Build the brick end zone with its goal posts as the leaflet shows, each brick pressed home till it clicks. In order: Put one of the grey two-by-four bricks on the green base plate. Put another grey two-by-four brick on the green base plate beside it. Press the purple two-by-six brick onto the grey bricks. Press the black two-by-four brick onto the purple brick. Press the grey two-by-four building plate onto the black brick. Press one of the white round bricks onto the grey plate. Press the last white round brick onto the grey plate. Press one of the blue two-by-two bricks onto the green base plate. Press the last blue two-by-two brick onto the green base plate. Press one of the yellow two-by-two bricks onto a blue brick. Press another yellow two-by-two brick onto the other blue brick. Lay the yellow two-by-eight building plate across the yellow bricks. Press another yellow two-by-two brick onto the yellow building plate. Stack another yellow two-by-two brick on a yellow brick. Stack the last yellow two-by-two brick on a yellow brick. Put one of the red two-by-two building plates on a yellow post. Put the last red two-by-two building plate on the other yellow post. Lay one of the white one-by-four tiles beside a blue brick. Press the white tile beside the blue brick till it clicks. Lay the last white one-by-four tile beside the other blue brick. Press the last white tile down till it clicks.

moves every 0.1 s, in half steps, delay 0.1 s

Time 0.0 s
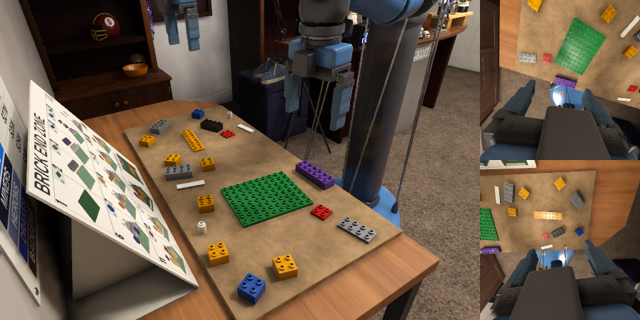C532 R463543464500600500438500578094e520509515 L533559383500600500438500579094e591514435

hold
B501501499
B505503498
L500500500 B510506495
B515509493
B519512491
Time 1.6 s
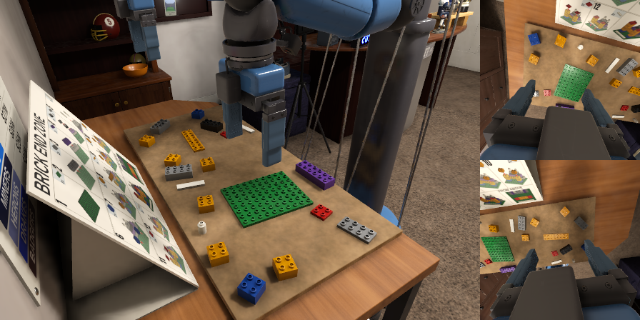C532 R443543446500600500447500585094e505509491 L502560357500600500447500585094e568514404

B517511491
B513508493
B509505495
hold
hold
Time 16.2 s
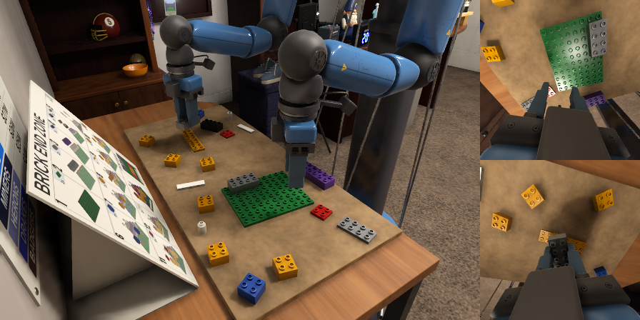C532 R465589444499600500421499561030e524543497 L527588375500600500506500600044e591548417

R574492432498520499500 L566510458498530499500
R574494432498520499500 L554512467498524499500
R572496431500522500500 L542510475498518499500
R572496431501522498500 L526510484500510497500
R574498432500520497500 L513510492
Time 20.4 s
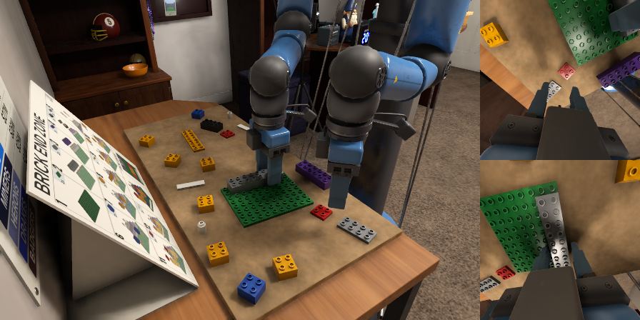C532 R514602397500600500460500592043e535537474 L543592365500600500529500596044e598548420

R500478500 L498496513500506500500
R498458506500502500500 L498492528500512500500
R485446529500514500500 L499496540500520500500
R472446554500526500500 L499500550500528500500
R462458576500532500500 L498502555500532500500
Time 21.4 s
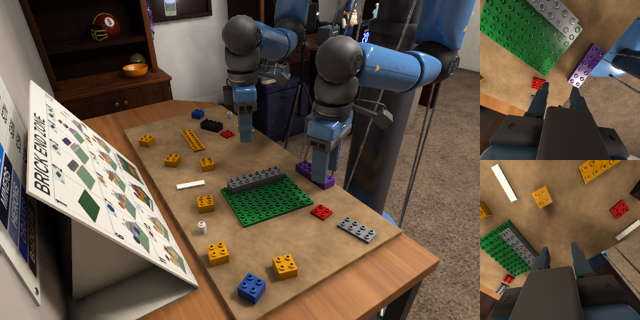C532 R501587420500600499493501600043e536545493 L542592383500600499562500578044e608548427

R450504592502534501500 L496510551502530501500
R449508594500536500500 L496512544500526500500
R450510592500536500500 L498512535500520500500
R452512591502534501500 L500512524502512501500
R455516586502532501500 L500508514502506501500
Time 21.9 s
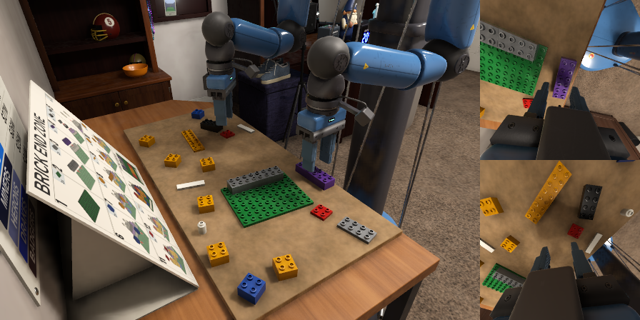C532 R486589449500600499529501596043e539548507 L540595398500600499583500556044e613548429

R459520576503528500500 L500506507
R468522560502524501500
R476524544502518501500
R486522524500510500500
R493516510
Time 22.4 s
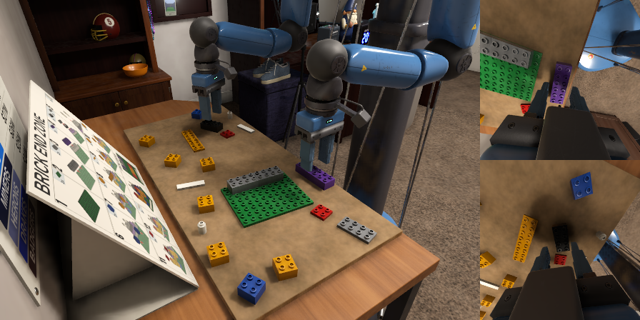C532 R476594467500600500552500586043e541548513 L540596400500600500584500554044e615548429

R498508503
hold
hold
L501516498
L501530498
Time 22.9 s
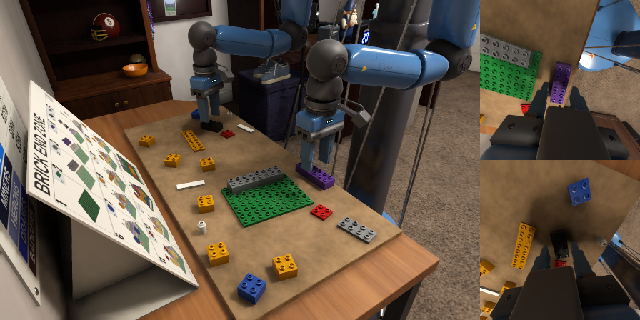C532 R475597469500600499553501585043e542548513 L540596400500600500584500554044e615548429

L500530500
L500522500
L500516500
L500510500
L500504500
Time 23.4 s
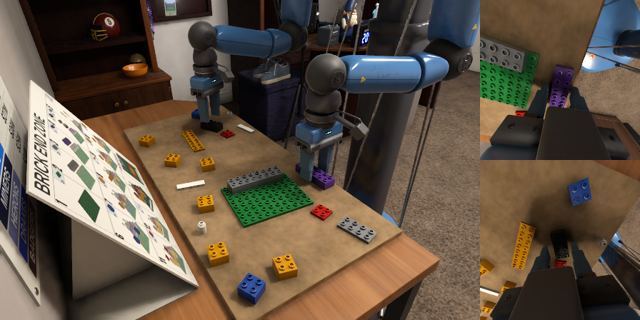C532 R475597469500600499553501585043e542548513 L541603399500600500584500554044e615547429

hold
L500500500501500498460
L500500500501500498460
L500500500500500500460
hold
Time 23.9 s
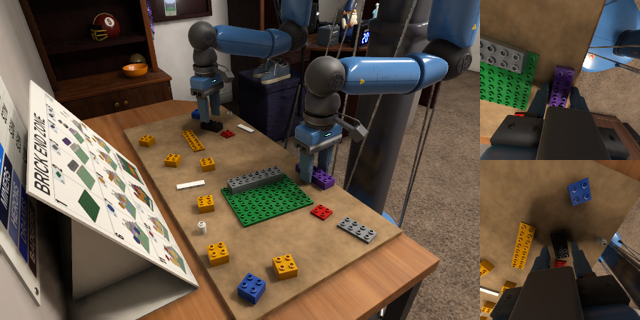C532 R475596469500600499553501585043e542548513 L540604399500600500584500554044e615548429

L500500500500500500469
hold
hold
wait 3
L500488500500496500500
L498474499500488500500
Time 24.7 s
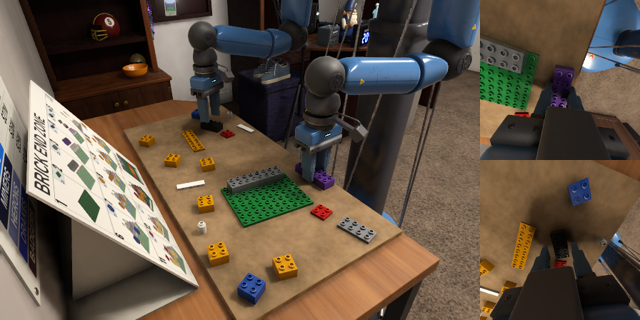C532 R475597469500600499553501585043e542548513 L540604399500600500584500554031e615548429

L494470498500478500500
L491470499498470499500
L486472500498466499500
L480474498500466500500
L476478496500464500500
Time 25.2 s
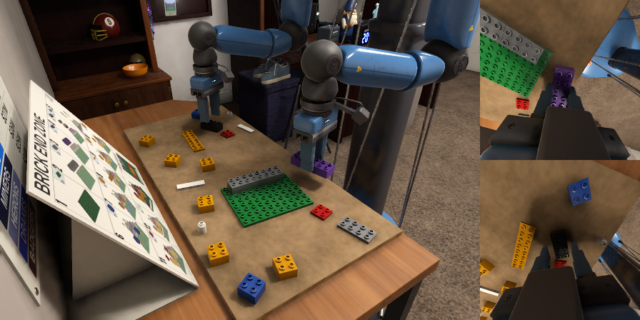C532 R475596469500600499553501585043e542548513 L538597399500600500570500571031e612548428

L473480496500464500500
L471484497500464500500
L469488495500464500500
L467492494500464500500
L466492496499464502500
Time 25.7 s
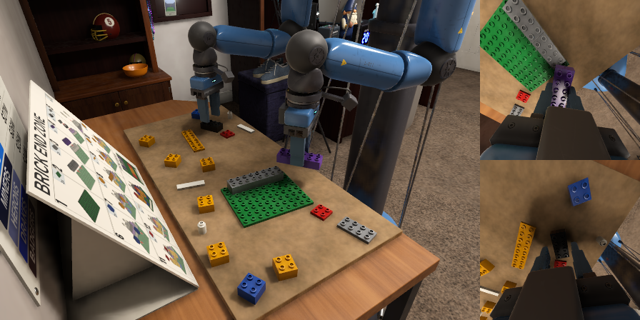C532 R475597469500600499553501585043e542548513 L531592398501600500542500591031e604549425

L466494496500466500500
L467496494502464501500
L467498494502464501500
L467498494500464500500
L466498496500464500500
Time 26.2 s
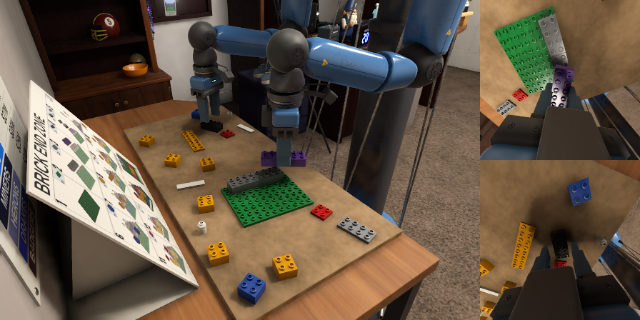C532 R475597469500600499553501585043e542548513 L521591396500600500505500600031e596548422

L466500496499464502500
L468502497499464502500
L468500497500466500500
L472502495500470500500
L475504494500474500500
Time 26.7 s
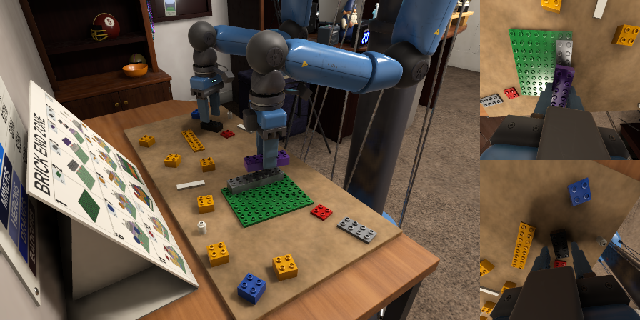C532 R475597469500600499553501585043e542548513 L512591395500600500472500596031e587547419

L478506497500482500500
L484510499500490500500
L491512499
L498512499
L502510501
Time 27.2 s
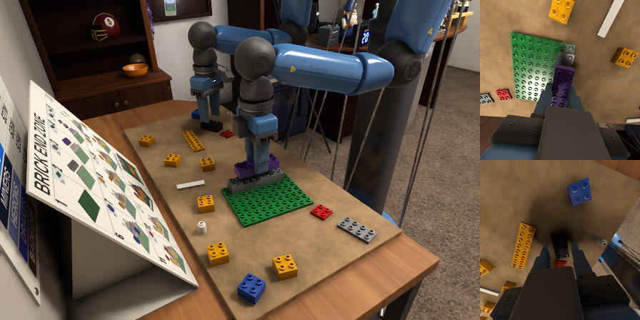C532 R475597469500600499553501585043e542548513 L507593394500600500461500592031e583546418

L502506501
L500502500
hold
hold
L497508498
L494514498
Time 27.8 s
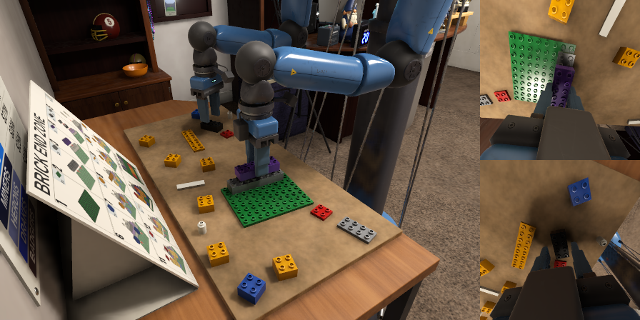C532 R475597469500600499553501585043e542548513 L507595395500600500461500592031e583546418

L496510499
L496504499
hold
L497506498
L497522498
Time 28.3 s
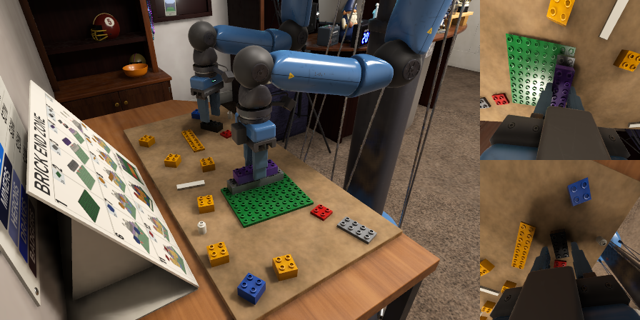C532 R476596469500600499553501585043e542548513 L506597394500600500461500592031e582546418

L498536499
L498538499
hold
hold
R498518496 L498516499
